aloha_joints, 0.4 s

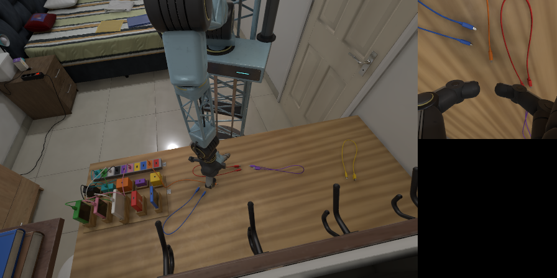R joints -7 57 4 125 -64 -4 -106, 512 120 128, -3 12 -99, -100 2 3, 23, tips 0 -24 157, 30 125 157, 0 22 160, -30 124 157. Torso joints 728. Camera 904 253 1016, -54 -21 -81, -31 95 -4
[-0.125, 0.993, 0.066, 2.188, -1.117, -0.075, -1.842, 0.15, 0.000, -0.024, 0.157, 0.030, 0.125, 0.157, 0.000, 0.022, 0.160, -0.030, 0.124, 0.157, 0.728]

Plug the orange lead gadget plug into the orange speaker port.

[-0.258, 1.180, -0.101, 2.095, -1.109, -0.242, -1.959, 0.15, 0.000, -0.023, 0.157, 0.030, 0.125, 0.157, 0.000, 0.022, 0.160, -0.030, 0.125, 0.157, 0.728]
